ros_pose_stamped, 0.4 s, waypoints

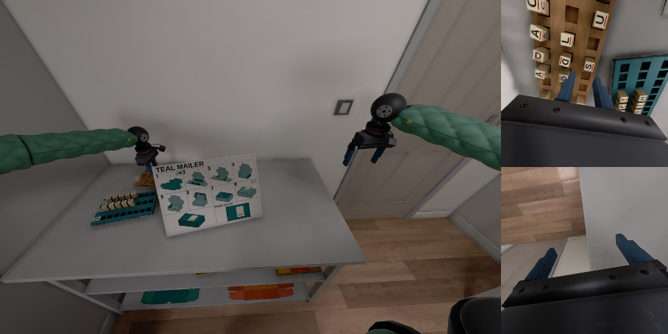R 600 -517 1082, 0 0 -100, 0 100 0, 110. L 901 397 894, 0 0 -100, -97 23 0, 33. Base. Camera 147 -14 1477, 77 -11 -63, -15 -99 0
right_pose: {position: {x: 0.6004, y: -0.5173, z: 1.0816}, orientation: {x: 0.000, y: -1.000, z: 0.000, w: 0.001}}
right_gripper: {position: 0.1100}
left_pose: {position: {x: 0.9013, y: 0.3975, z: 0.8941}, orientation: {x: 0.622, y: -0.783, z: -0.001, w: 0.001}}
left_gripper: {position: 0.0328}
base: {forward: 0.0000, left: 0.0000, turn_left: 0.000}

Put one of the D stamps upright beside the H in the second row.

right_pose: {position: {x: 0.6015, y: -0.5179, z: 1.0807}, orientation: {x: 0.000, y: -1.000, z: -0.001, w: 0.002}}
left_pose: {position: {x: 0.9421, y: 0.3760, z: 0.8546}, orientation: {x: 0.589, y: -0.808, z: -0.001, w: 0.000}}
